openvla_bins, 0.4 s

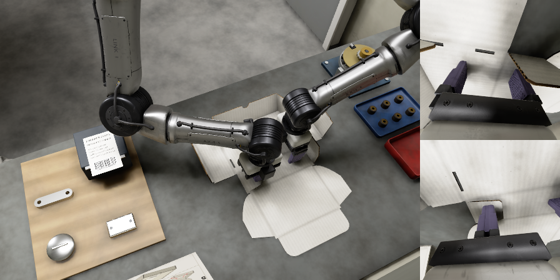R 121 88 936, -2 52 85, 91 -35 24, 0. L 216 14 996, -2 52 85, 41 78 -47, 83. Base. Camera 866, 2 -52 -85

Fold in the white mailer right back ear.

117 117 101 128 128 128 0 128 128 128 128 128 128 227 128 128 128
